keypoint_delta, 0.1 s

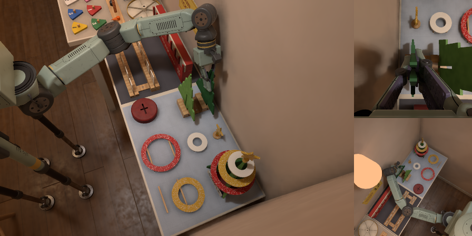R 156 713 507, 18 87 -47, -93 0 -37, 4. Base. Camera 859, 4 89 45, 100 -4 0

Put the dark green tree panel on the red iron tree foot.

R500480500495500498504500501 B500500500
